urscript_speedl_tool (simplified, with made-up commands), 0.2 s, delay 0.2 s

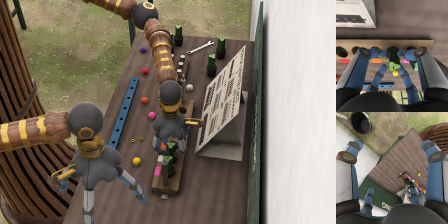R -195 949 644, 0 100 0, 17 0 99, 195, tips 0 -110 179, 109 0 179, 0 109 179, -109 0 179. L -10 1226 1036, 0 100 0, 58 0 -81, 49, tips 0 35 178, 34 0 179, 0 -34 179, -35 0 178. Base. Camera 1328, -1 71 71, 100 2 0

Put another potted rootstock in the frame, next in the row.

right: speedl(in_tool([0.000, 0.000, 0.000, 0.00, 0.00, 0.00]), a=5)
right: rq_move(0)
right: set_thumb([0.000, 0.000, 0.000])
right: set_index([0.000, 0.000, 0.000])
right: set_middle([0.000, 0.000, 0.000])
right: set_ring([0.000, 0.000, 0.000])
left: speedl(in_tool([0.081, -0.051, -0.159, 0.00, 0.00, 0.00]), a=5)
left: rq_move(185)
left: set_thumb([0.000, 0.000, 0.000])
left: set_index([0.000, 0.000, 0.000])
left: set_middle([0.000, 0.000, 0.000])
left: set_ring([0.000, 0.000, 0.000])
set_base([0.000, 0.000, 0.00])
